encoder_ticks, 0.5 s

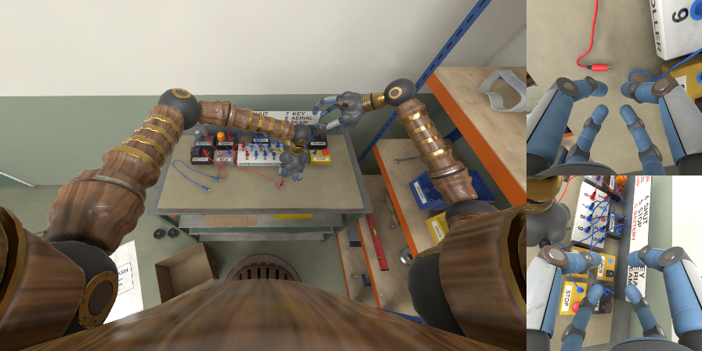R joints 69 54 -76 106 83 -72 55, 718 -253 336, 33 63 -70, 88 -47 0, 57, tips 0 -38 179, 39 0 179, 0 38 178, -39 0 179. L joints 4 78 -113 85 79 -66 -67, 590 -142 99, 0 0 -100, 89 45 0, 34, tips 0 27 179, 27 0 179, 0 -27 179, -26 0 179. Torso joints 572. Base. Head 0 60. Camera 105 -4 920, 50 0 -87, 0 -100 0
2837,2665,1179,3258,2989,1224,2676,57,0,-38,179,39,0,179,0,38,178,-39,0,179,2090,2933,758,3011,2943,1299,1283,34,0,27,179,27,0,179,0,-27,179,-26,0,179,572,0,0,2048,2048,2731

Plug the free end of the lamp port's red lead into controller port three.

2868,2648,1165,3285,2980,1216,2675,57,0,-38,179,38,0,179,0,38,178,-40,0,179,2097,2928,754,3011,2937,1303,1280,35,0,27,178,27,0,179,0,-27,179,-26,0,179,572,0,0,2048,2049,2731
